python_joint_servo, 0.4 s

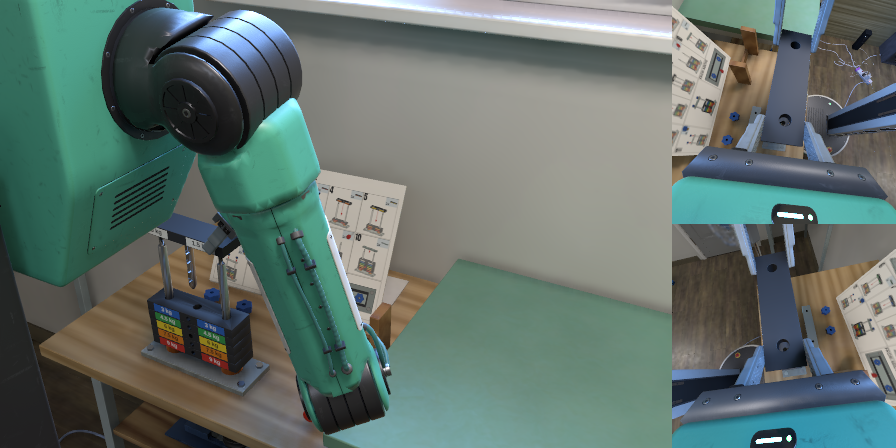R joints 8 13 -38 118 44 -85 140, 397 41 304, 1 64 -77, 100 -2 0, 56. L joints 1 46 -21 121 76 -76 -57, 400 198 307, -1 -64 -77, -100 2 0, 56. Torso joints 913. Base. Camera -443 -647 920, 77 42 -48, 48 -88 -1
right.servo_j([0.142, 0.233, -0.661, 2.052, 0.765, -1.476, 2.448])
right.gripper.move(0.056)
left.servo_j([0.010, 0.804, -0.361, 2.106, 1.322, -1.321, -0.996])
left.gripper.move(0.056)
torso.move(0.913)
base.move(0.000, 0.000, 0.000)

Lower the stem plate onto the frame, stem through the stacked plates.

right.servo_j([0.131, 0.241, -0.663, 2.036, 0.768, -1.457, 2.424])
right.gripper.move(0.046)
left.servo_j([-0.006, 0.798, -0.368, 2.084, 1.320, -1.301, -1.023])
left.gripper.move(0.046)
